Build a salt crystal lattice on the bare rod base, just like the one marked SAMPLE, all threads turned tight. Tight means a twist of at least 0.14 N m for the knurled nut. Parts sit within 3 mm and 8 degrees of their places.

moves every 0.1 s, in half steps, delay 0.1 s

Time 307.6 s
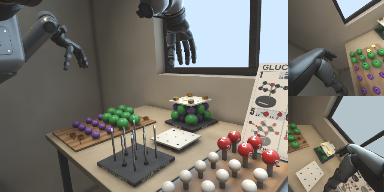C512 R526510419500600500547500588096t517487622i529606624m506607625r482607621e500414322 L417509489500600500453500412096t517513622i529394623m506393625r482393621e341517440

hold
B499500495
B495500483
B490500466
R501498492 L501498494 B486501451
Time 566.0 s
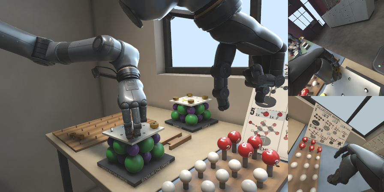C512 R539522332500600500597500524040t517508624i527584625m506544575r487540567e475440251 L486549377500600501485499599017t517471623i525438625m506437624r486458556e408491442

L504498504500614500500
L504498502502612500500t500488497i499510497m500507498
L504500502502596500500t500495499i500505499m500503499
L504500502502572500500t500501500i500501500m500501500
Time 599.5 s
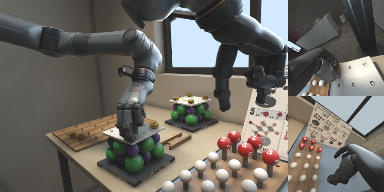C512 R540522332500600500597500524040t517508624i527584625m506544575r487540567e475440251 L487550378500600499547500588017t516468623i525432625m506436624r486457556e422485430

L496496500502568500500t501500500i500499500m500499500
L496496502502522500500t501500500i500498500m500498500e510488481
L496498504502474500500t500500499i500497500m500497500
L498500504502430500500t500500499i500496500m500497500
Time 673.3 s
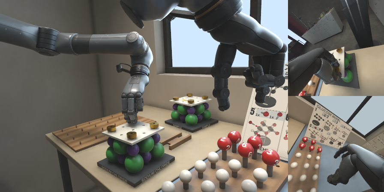C512 R540522332500600500597500524040t517508624i527584625m506544575r487540567e475440252 L486550409501600500534500594017t518470623i525436625m506436625r487459558e410483444

L502498498502598502500t500494499i500504499m500504499
L502498498502572502500t501500500i500499500m500499500r500500501e545484440
L500498498500528500500t500501500r500501501
L500498500500480500500t499501500i500498500m500498500
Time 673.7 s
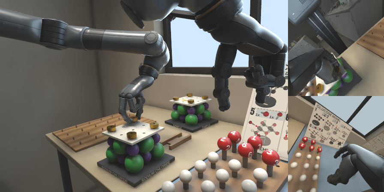C512 R540522332500600500597500524040t517508624i527584625m506544575r487540567e475440252 L486550409500600500582500557020t518472623i525435625m506435625r487458557e424479429

L498498500500438500500t499502500i500498500m500498500
L498500500500406500500t500503500i500497500m500497500e442510573
L498500500500392500500
L498498500498388500500i500498500m500497500r500500501
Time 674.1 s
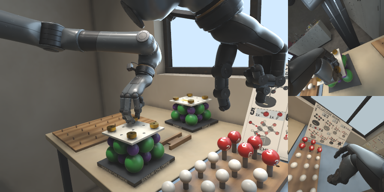C512 R540522332500600500597500524040t517508624i527584625m506544575r487540567e475440251 L486550409500600501543499590026t518474624i525432625m506432625r487459558e418480437

L496500500498388500500m500499500r500501505e402502577
L496500500500388500500t499500500r500501506
L498500500500396500500r500501506
L498500498498406498500r500500504
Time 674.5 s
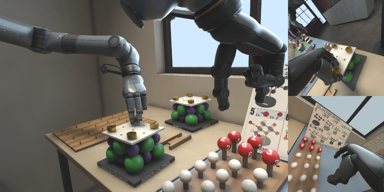C512 R540522332500600500597500524040t517508624i527584625m506544575r487540567e475440251 L486549409499600502463498593028t517475623i526431625m506431625r487460563e399481453

L498502496498412498500t500497500i500505499m500504499r500500503e440510523
L497502494500414498500t500495500i499507499m500506499e442552505
L498500496500412498500m500506500
L500500498500420498500t500496500i500499500m500499500
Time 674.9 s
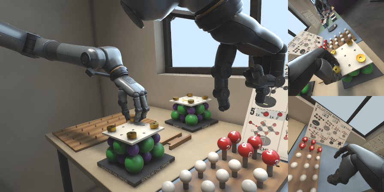C512 R540522332500600500597500524040t517508624i527584625m506544575r487540567e475440251 L485550409498600500414499551021t517472624i525435624m506434625r487460567e387484458

L500500500502432498500t500497499i500501500m500502499
L500500502502454498500t501491497i500504499m500506497r500500498
Lt502485495i499509497m500510496r500500497
Lt502485495i499509497m500510496
